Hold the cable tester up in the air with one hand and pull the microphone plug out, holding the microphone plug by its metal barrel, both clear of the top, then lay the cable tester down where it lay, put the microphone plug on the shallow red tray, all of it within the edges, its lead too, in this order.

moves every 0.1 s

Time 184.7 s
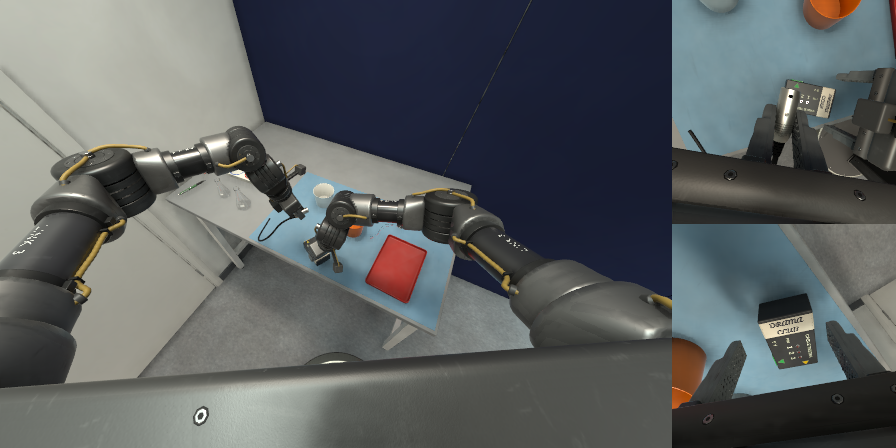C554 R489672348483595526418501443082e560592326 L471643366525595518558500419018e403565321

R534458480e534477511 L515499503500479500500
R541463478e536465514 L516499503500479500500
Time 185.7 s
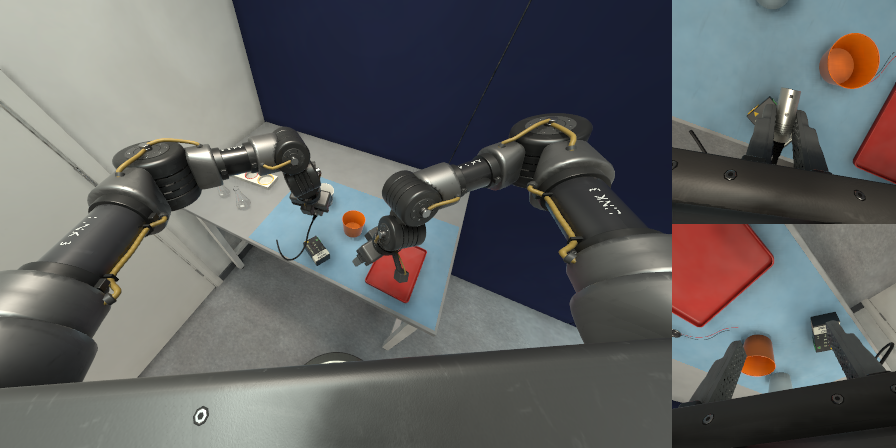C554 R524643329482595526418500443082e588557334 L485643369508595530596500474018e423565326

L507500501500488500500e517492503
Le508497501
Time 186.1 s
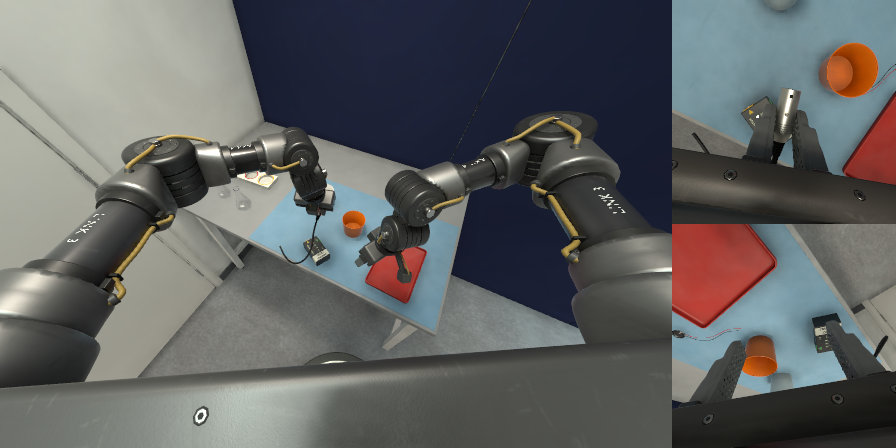C554 R525643329483595526418501443082e589556333 L486643369506595531598500481018e428563326

hold
L501499499
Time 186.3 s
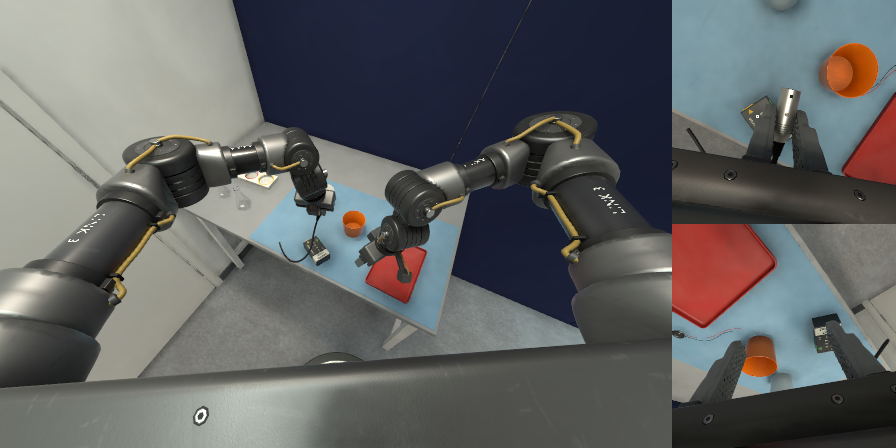C554 R525643329483595526418501443082e589556333 L486643369506595531598500482018e428563326

hold
hold
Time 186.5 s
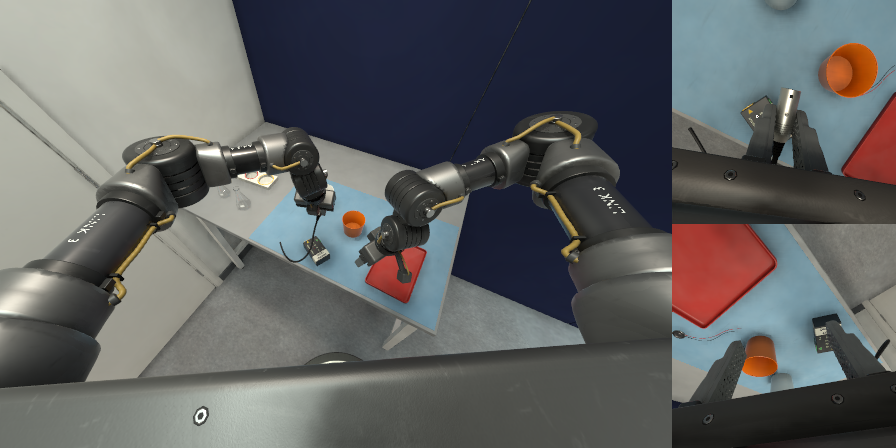C554 R525643329483595526418500443082e589556333 L486643369506595531598500482018e428563326

hold
hold
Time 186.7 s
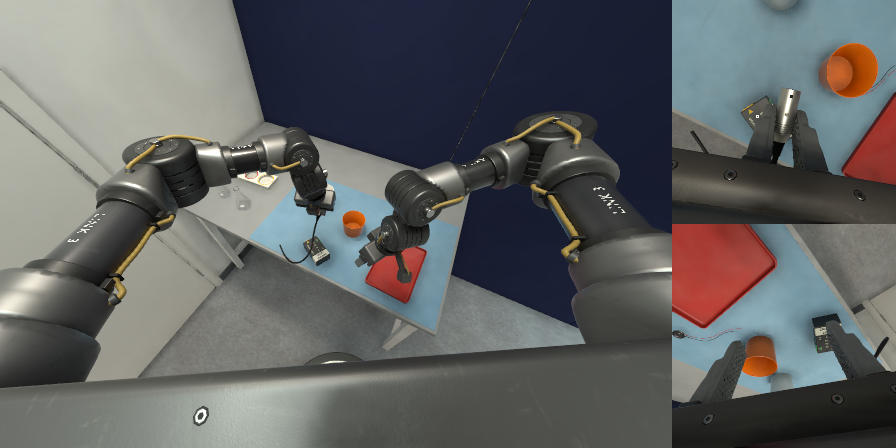C554 R525643329483595526418501443082e589556333 L486643369506595531598500482018e428563326

hold
B500500494
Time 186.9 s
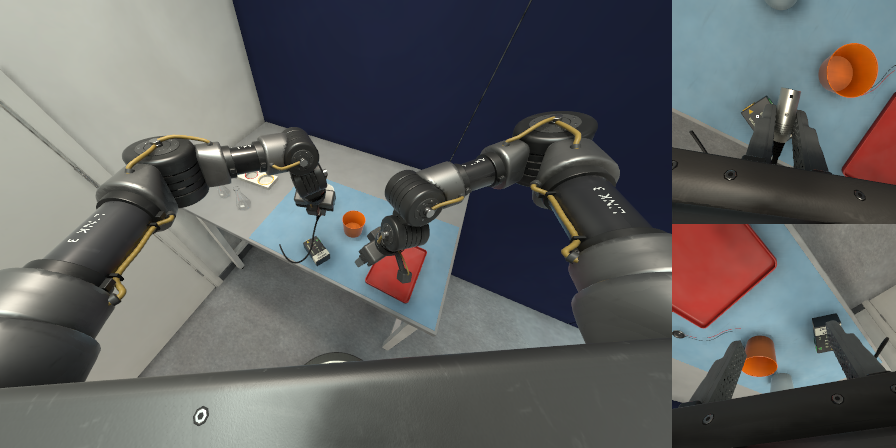C554 R525643329483595526418501443082e589556333 L486643369506595531598500482018e428563326

B500500484
B500500471
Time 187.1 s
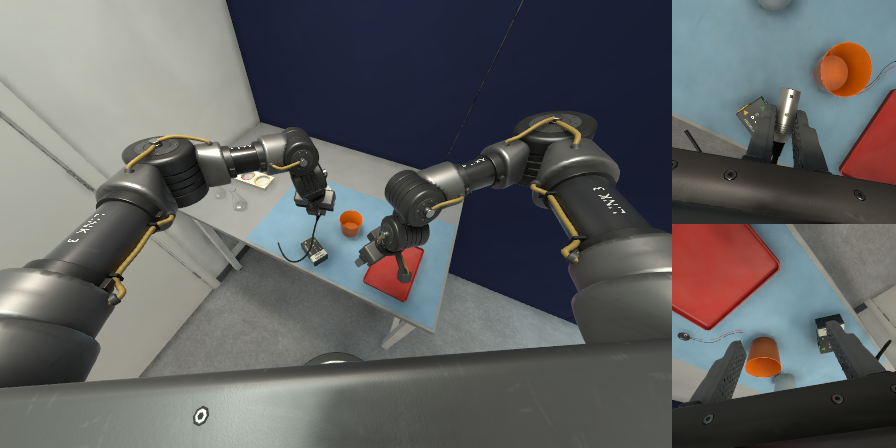C554 R525643329483595526418501443082e589556334 L487643369506595531598500482018e427563326

L502500500 B500500458
R503500499 L503500500 B500500447
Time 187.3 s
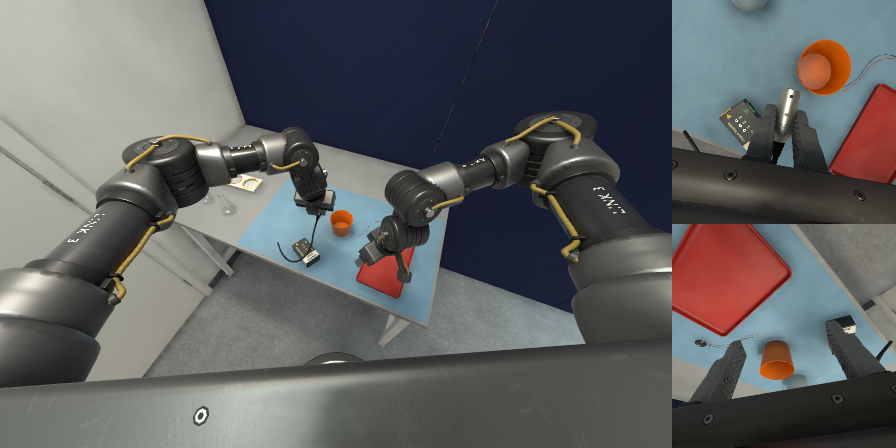C554 R525643329483595526418501443082e587556335 L487643369506595531598500482018e426563325

B500500439
L502499499 B500500431
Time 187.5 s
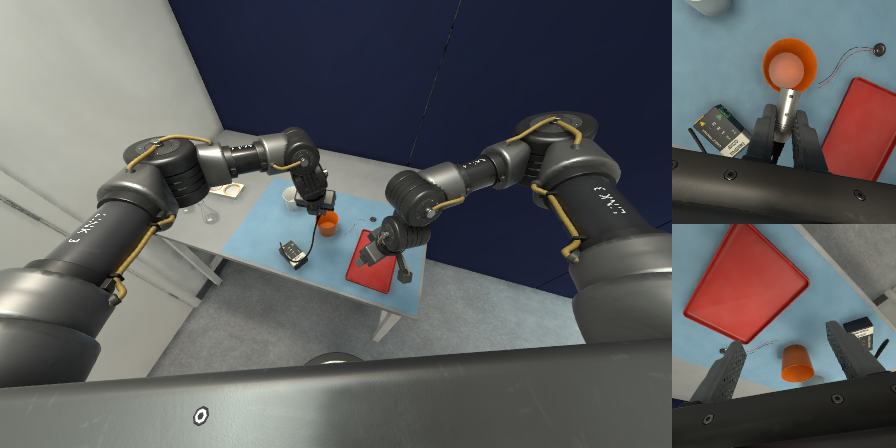C554 R525643329483595526418501443082e586556335 L487643369506595531598500482018e425563324

B501500424
L501499499500501500500 B501500421
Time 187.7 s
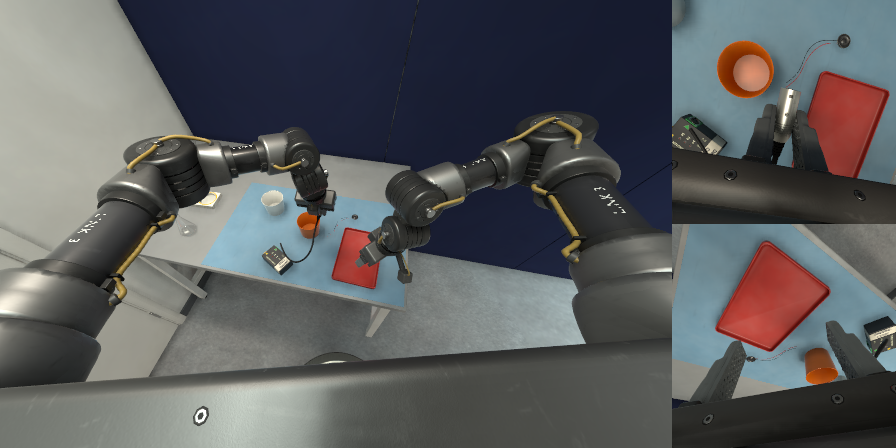C554 R525643329483595526418501443082e586556336 L487643369506595531598500482018e425563324

B501500420
R501500500 B501500420
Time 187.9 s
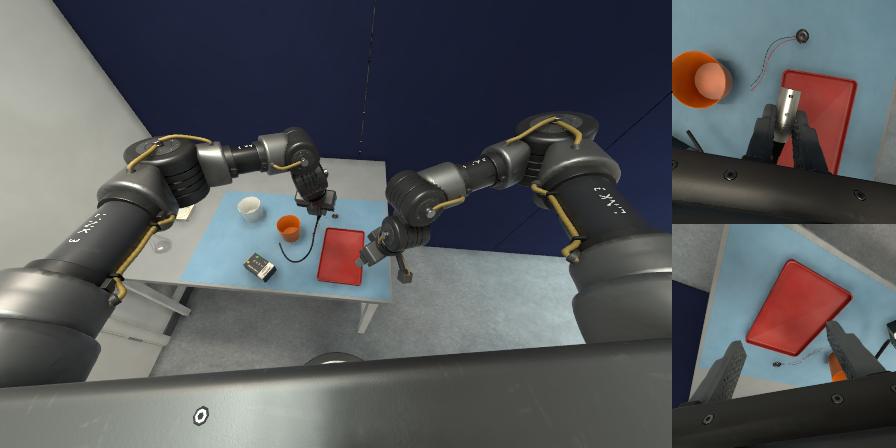C554 R525643329483595526418500443082e586556335 L487643369506595530598500481018e425563324

B501500424
B501500427
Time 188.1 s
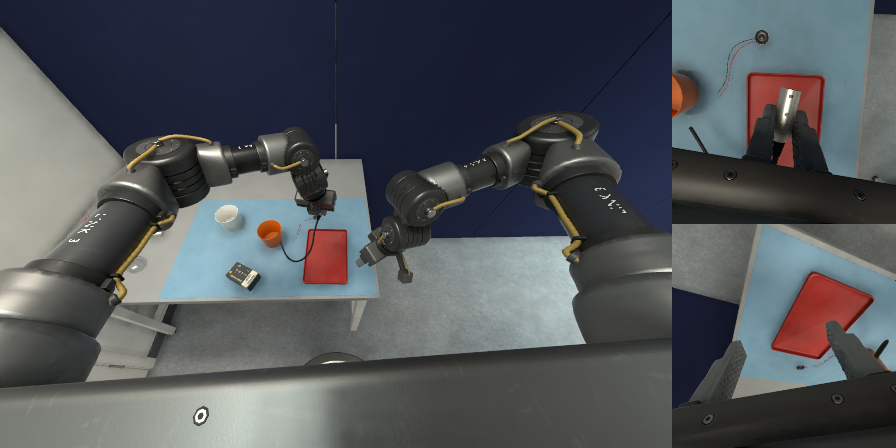C554 R525643329483595526418500443082e586556336 L487643369506595530598500481018e425563324

B501500435
B501500444
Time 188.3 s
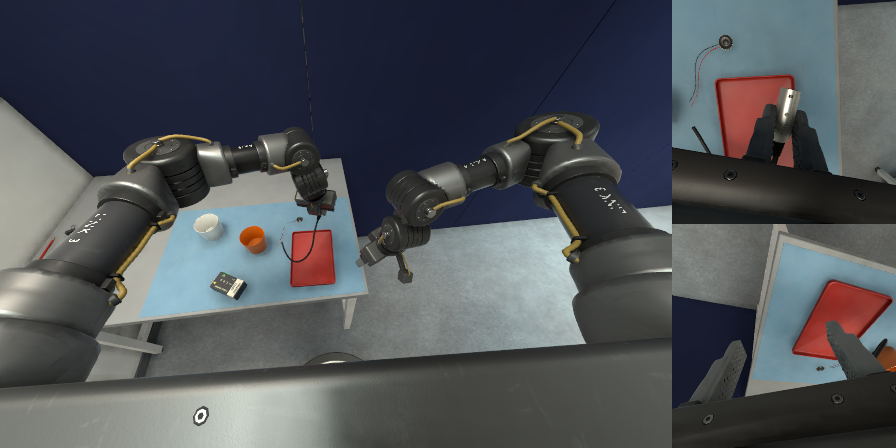C554 R525643329483595526418500443082e587556335 L487643369506595531598500481018e426563325

R498499500 L498500500 B501500454
B501500465
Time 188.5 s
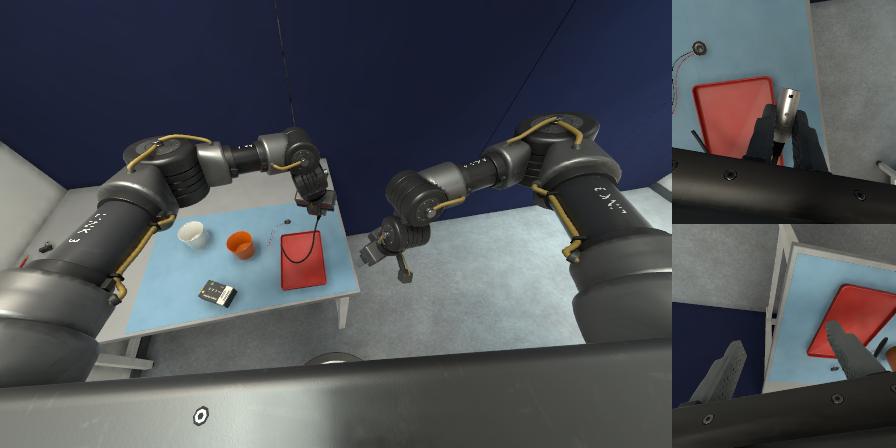C554 R525643329483595526418500443082e588556334 L487643369506595531598500481018e426563326

B500500479
R498500500 L498500500
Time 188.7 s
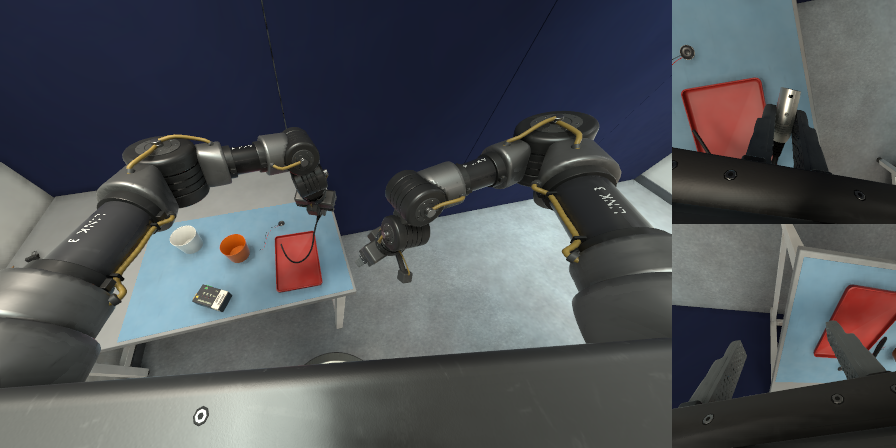C554 R525643329483595526418500443082e589556334 L487643369506595531598500481018e427563326

L497499499500499500500
hold
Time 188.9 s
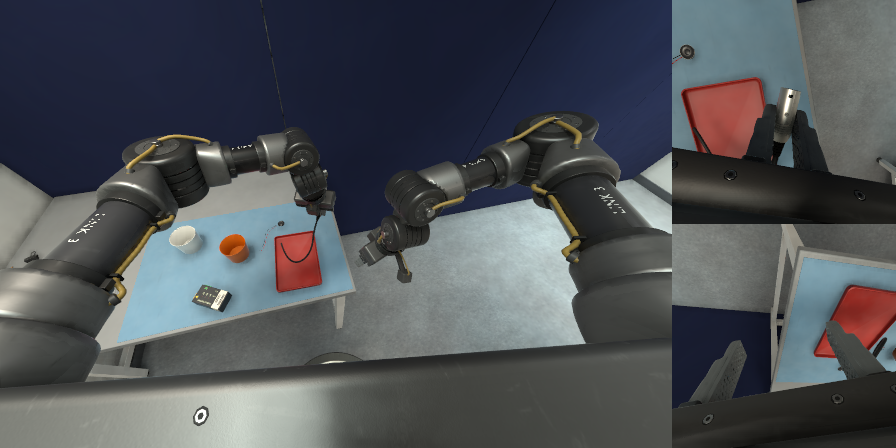C554 R525643329483595526418500443082e589556334 L486643369506595531598500482018e428563327

hold
hold
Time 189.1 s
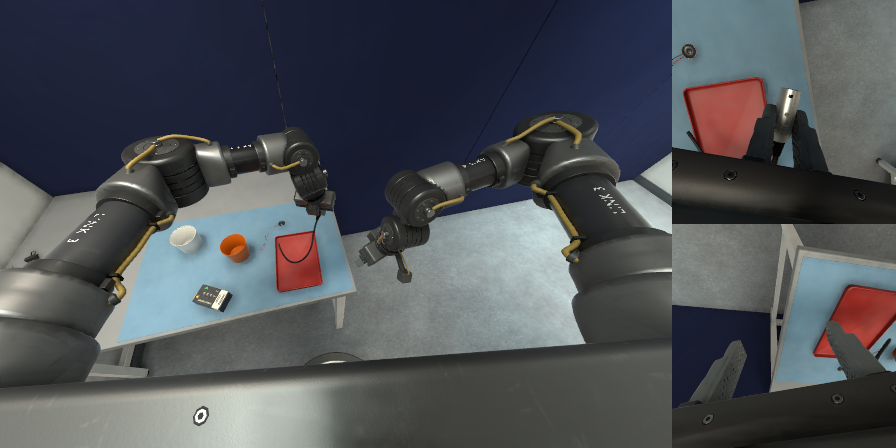C554 R525643329483595526418501443082e590556333 L486643369506595531598500482018e428563326

hold
hold
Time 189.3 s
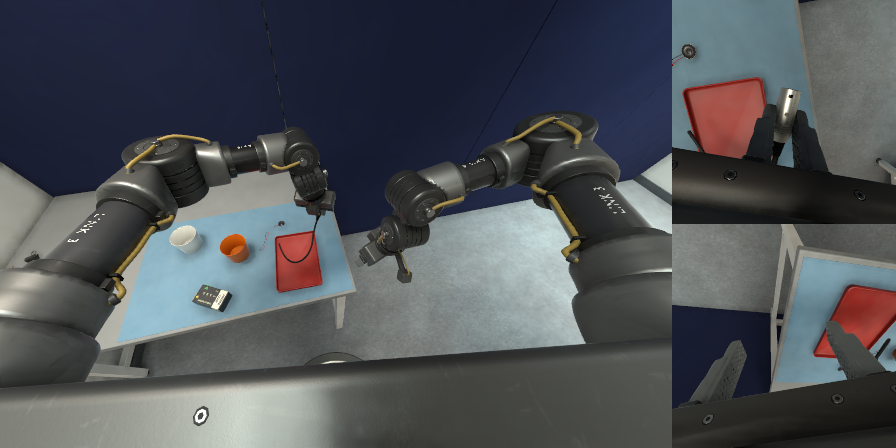C554 R525643329483595526418500443082e589556333 L486643369505595531598500482018e428563326

hold
L500500500
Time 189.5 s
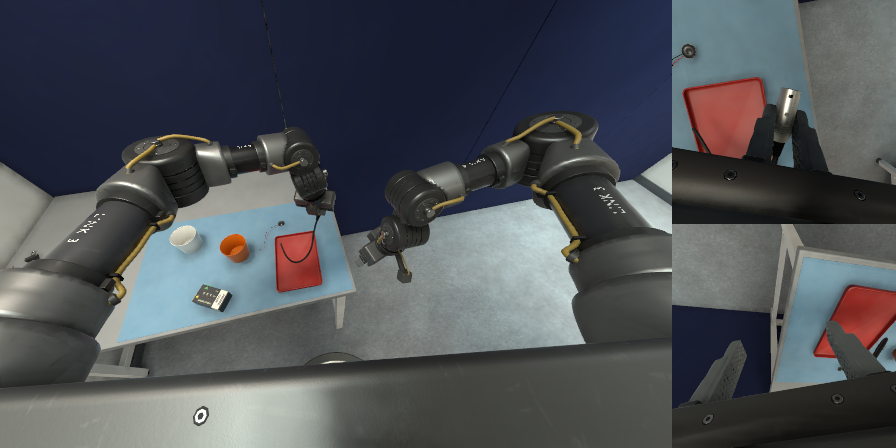C554 R525643329483595526418501443082e589556333 L486643369505595531598500482018e428563327

hold
hold
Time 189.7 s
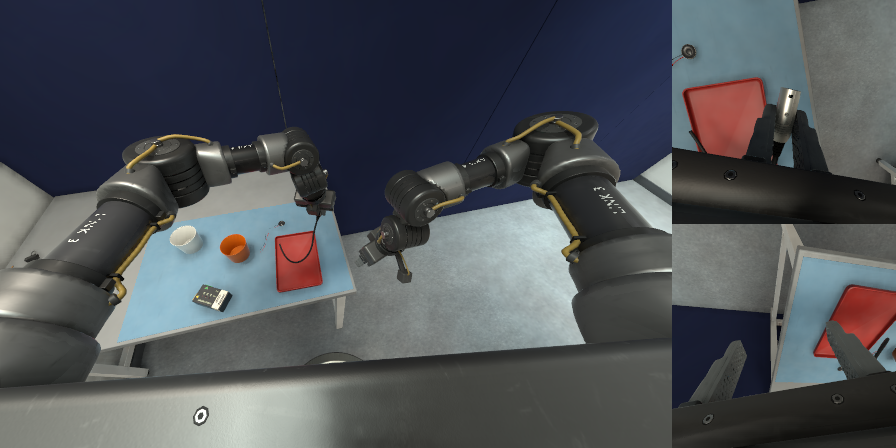C554 R525643329483595526418501443082e589556333 L486643369505595531598500482018e428563326

R500500500
hold
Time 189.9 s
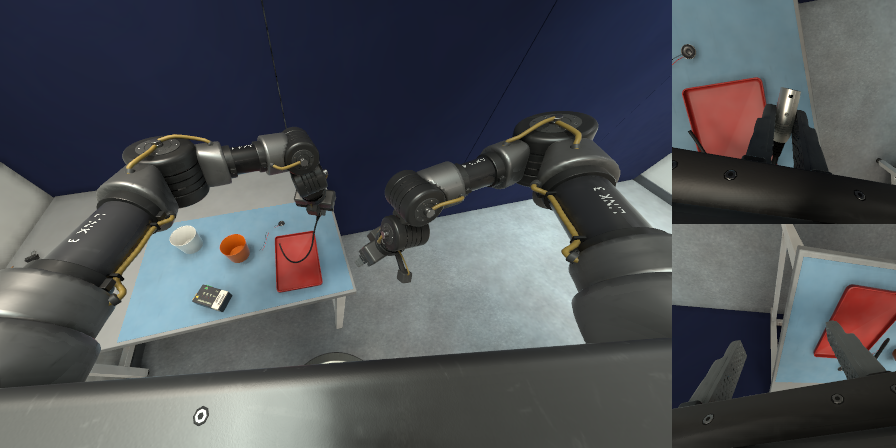C554 R525643329483595526418501443082e589556333 L486643369505595531598500482018e428563326

L500506500
L500518500
